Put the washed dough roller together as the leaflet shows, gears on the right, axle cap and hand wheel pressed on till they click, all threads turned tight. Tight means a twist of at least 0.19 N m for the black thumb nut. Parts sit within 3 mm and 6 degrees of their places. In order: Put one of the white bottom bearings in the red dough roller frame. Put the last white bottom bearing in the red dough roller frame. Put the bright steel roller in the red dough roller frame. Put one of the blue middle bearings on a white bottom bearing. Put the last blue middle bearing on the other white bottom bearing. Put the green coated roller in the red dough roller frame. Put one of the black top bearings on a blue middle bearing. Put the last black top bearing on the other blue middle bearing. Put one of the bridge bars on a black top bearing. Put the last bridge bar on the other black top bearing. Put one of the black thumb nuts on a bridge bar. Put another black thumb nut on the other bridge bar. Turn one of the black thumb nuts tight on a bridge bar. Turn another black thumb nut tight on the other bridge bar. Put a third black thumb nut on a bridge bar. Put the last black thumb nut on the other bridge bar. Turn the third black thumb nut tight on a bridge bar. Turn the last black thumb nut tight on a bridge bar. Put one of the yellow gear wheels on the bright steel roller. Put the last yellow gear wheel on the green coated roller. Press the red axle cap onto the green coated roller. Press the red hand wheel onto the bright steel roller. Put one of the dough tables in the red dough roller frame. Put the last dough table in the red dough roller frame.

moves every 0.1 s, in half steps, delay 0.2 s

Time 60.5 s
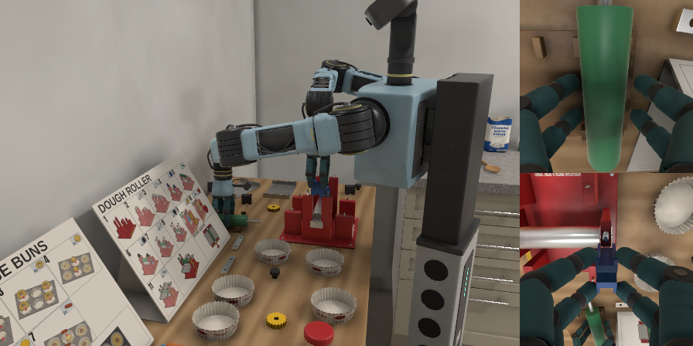C519 R534606542501600500474500403015t519485631i519516631m481516631r481485631e554541615 L463646570498599486488486402048t519532631i519468631m481468631r481532631e480569506

R503568497
R504578498e491530495
R503578500
R503566500
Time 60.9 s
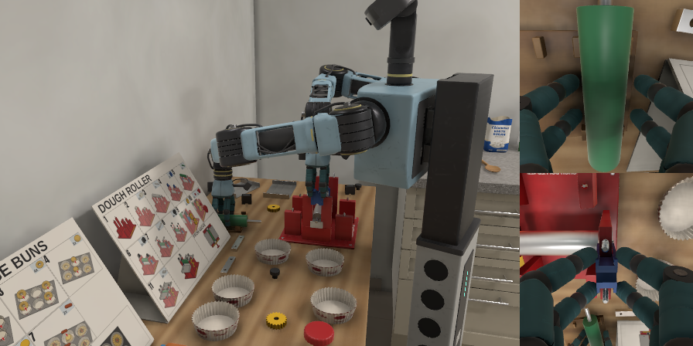C519 R533616542501600500475500403015t519484631i519516631m481515631r481484631e553545614 L463646570498599486488486402048t519532631i519468631m481468631r481532631e480569506

R504550501
R504530501
hold
hold
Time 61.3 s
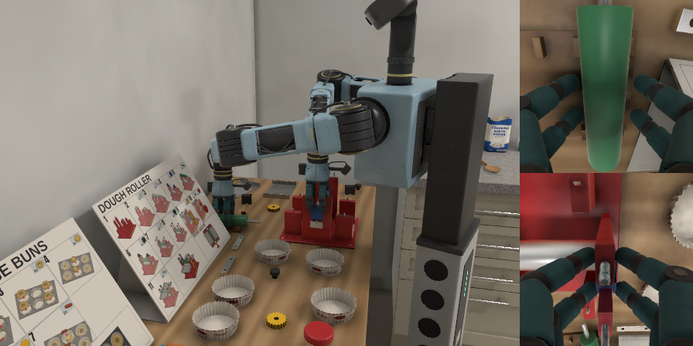C519 R533625543501600500475500403015t519484631i519516631m481515631r481484631e552549613 L463646570498599486488486402048t519532631i519468631m481468631r481532631e480569506

hold
hold
Rt500502499i500496498m500497499r500503499 L503500500t500489500i500511500m500511500r500489500
R503502500t500499500i500499500m500499500r500499500 L504500501t500492499i500512499m500511499r500488498
Rt500498500i500502500m500502500r500498500 Lt500497500i500503500m500503500r500496500
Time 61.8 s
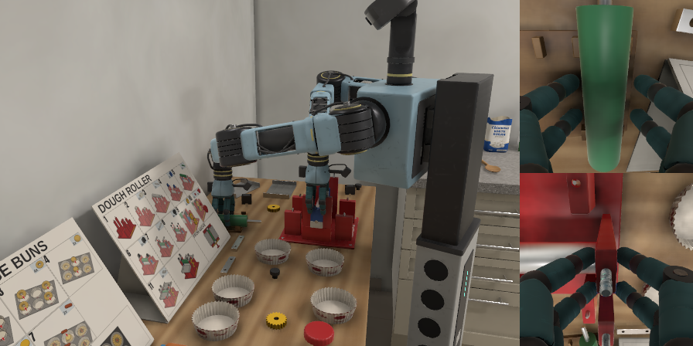C519 R533626543501600500475500403015t519484631i519516631m481515631r481484631e552549613 L463646570498599486488486402043t519530631i519470631m481470631r481530631e480569506

R503498500t500496500i500504500m500504500r500496500 Lt500498500i500503500m500503500r500497500
R503484500t500495500i500506500m500506500r500495500 Lt500485496i500522493m500522493r500478493
R503462500 Lt500473489i500539481m500539481r500461480
R501428501 Lt500469485i500545473m500545473r500455472
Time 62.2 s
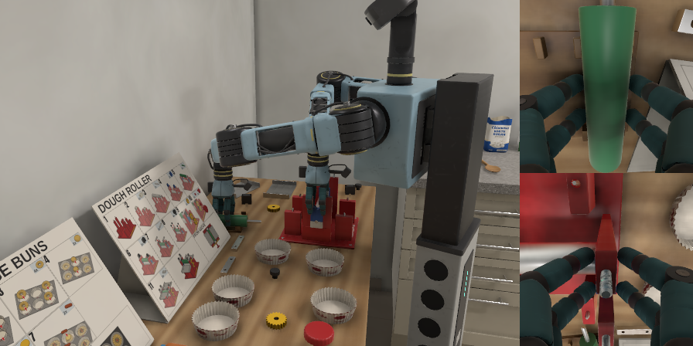C519 R534625543501600500475500403023t519480631i519519631m481519631r481480631e552549613 L463646570498599486489486402033t519524631i519475631m481475631r481524631e480569506

R503398503500502500500i500501500 L503496500t500472487i500543475m500543475r500458475
R505378515500514500500e525442523 L503486500t500474488i500542476m500542476r500460477
R510376536500532500500 L503470500i500540477m500540477r500461478
R518408581500566500500 L506444500500498500500t500475489i500540478m500540478r500462479
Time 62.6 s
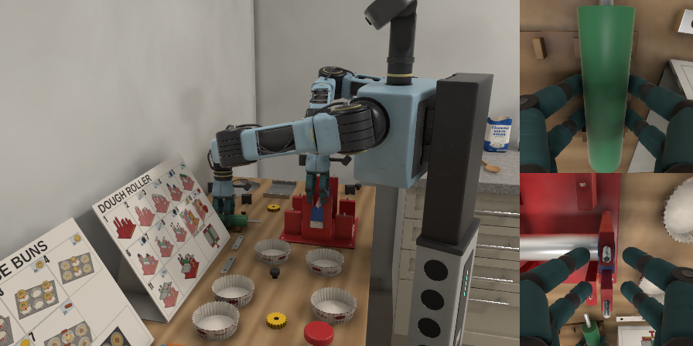C519 R533612543501600500473500404028t519478631i519522631m481522631r481478631e554544615 L463647570498599486488486402030t519522630i519476631m481476631r481522630e480569506

R528446626501598499500 L514416499500494500500
R535478660501622499500 L537388498501480501500
R542492676501634499500e646492619 L559366497503464503500
R544498681503638500500e660498606 L582356493504452504500
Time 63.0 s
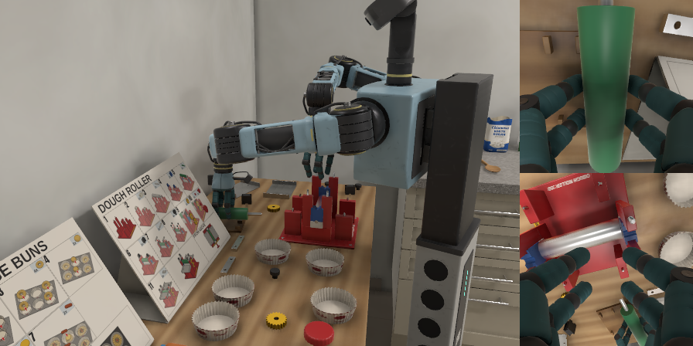C519 R536601559500600499436499424028t519478631i519522631m481522631r481478631e567537629 L465636570499599487492487401030t519522630i519476631m481476631r481522630e478565503

R545498679503640500500e671504589 L596352490506444505500e490438472
R553500676503640497500e679516571 L610360487506436505500e495442479
R564500673503640497500e684526551 L624374486506430505500e495448487
R581500666503640497500e693536532 L642400484504422504500e499460499
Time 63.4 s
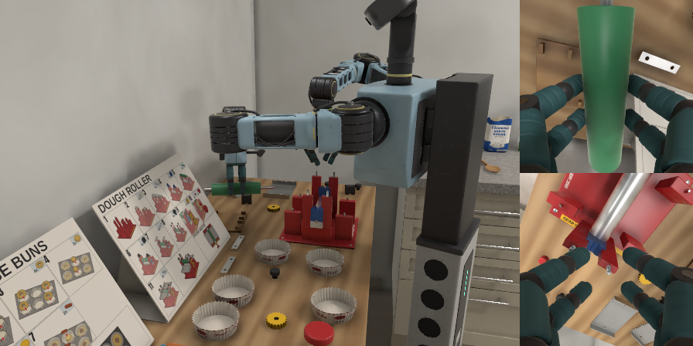C519 R542600587500600499401499487028t519478631i519522631m481522631r481478631e593538645 L478614569499600490519491402030t519522630i519476631m481476631r481522630e476556498

R596500658501640499500e696548511 L656424483506416503500e506468511
R607500649501640499500 L669452481506414503500e505478521
R614502645503640497500 L675472481507412504500e510482539
R615510643503640497500 L679488479509412502500e514484550
